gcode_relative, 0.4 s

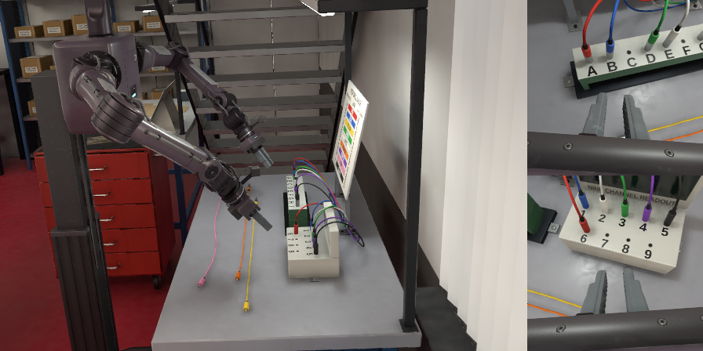R 516 -231 982, 59 21 -78, 33 -94 0, 19. L 527 285 1000, 57 -21 -79, -33 -94 1, 19. Base. Camera 549 -1727 1630, -2 95 -32, 100 1 -5

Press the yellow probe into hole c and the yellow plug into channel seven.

T1 G91 G1 X-12.5 Y-48.4 Z2.4 A-7.2 B18.3 C16.5 S19.0
T2 G91 G1 X-14.3 Y-17.1 Z-3.2 A7.2 B18.0 C-16.8 S18.8
